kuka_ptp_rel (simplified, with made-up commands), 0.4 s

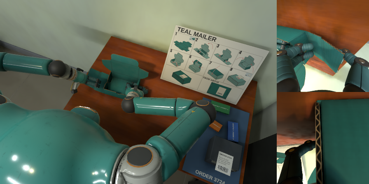R joints 75 44 -92 119 3 -79 18, 483 -68 766, 76 12 -64, -10 99 7, 4, tips 0 -12 130, 12 10 129, -12 9 130. L joints 57 72 -62 132 49 -55 -10, 405 155 793, 33 -35 -87, 6 93 -36, 44, tips 0 31 129, 12 -30 130, -12 -30 131. Torso joints 442. Base. Camera 22 -250 1644, 43 17 -89, 34 -94 -1

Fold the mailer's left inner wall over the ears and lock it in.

R: PTP_REL {A1 0.66, A2 -1.27, A3 -0.50, A4 -0.65, A5 0.89, A6 -2.16, A7 -2.04}
R: GRIP(0.0)
L: PTP_REL {A1 12.02, A2 -12.35, A3 -0.62, A4 1.28, A5 2.17, A6 -23.20, A7 9.76}
L: GRIP(44.1)
